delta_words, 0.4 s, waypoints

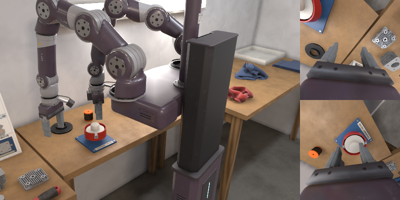R -216 621 1152, 1 100 0, 25 -1 -97, 55. L -378 626 1014, 1 100 0, -38 0 -92, 71. Base. Camera 1558, 2 43 90, 100 -4 0

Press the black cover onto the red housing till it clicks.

R right 86 up 1 away 123 tipaway 0 L left 27 down 30 away 134 tipnear 1 open 5 B500500500
